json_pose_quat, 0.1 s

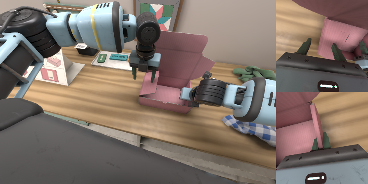R 536 -122 23, 49 4 -87, 8 -100 0, 9. L 512 102 116, 0 1 -100, 9 -100 -1, 69. Base. Head 18 54. Camera 188 22 468, 56 18 -81, 31 -95 0
{"right": {"position": [0.536, -0.122, 0.023], "rotation": [0.011, -0.966, -0.039, -0.255], "gripper": 0.009}, "left": {"position": [0.512, 0.102, 0.116], "rotation": [0.005, -0.999, -0.044, -0.001], "gripper": 0.069}, "base": [0.000, 0.000, 0.000], "head": [0.316, 0.946]}

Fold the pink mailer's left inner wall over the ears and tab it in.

{"right": {"position": [0.536, -0.120, 0.019], "rotation": [0.013, -0.965, -0.038, -0.258], "gripper": 0.000}, "left": {"position": [0.513, 0.101, 0.116], "rotation": [0.003, -0.999, -0.043, -0.002], "gripper": 0.070}}
